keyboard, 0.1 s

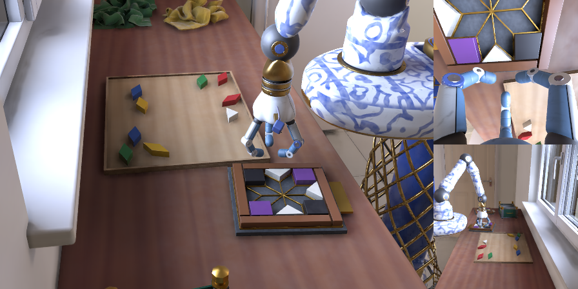R 132 617 932, 0 100 -1, -86 1 51, 37, tips 0 -26 132, 23 13 133, -23 13 132. Base. Camera 667, 1 54 84, 100 -3 0

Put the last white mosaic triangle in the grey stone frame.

> a8 r2 w21 e2 x1
